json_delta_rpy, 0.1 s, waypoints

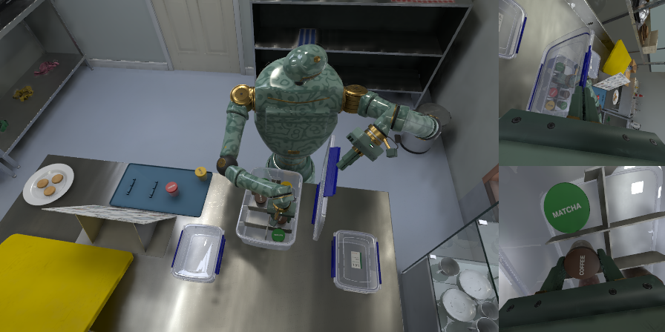R 529 -60 55, 0 0 -100, -14 -99 0, 55. L 505 125 426, 40 -66 -64, -8 -72 69, 2. Base. Camera 1055 -81 1204, -57 -10 -82, -7 100 -7

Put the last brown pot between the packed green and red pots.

{"right": {"position": {"x": -1.0, "y": 0.1, "z": -1.3}, "rotation": {"roll": -0.1, "pitch": -0.1, "yaw": -0.2}, "grip": 0.61}, "left": {"position": {"x": 0.1, "y": 0.0, "z": 1.3}, "rotation": {"roll": -0.2, "pitch": 0.0, "yaw": 0.0}, "grip": 0.00}, "base": {"forward": 0.1, "left": -0.2, "turn_left": 0.0}}
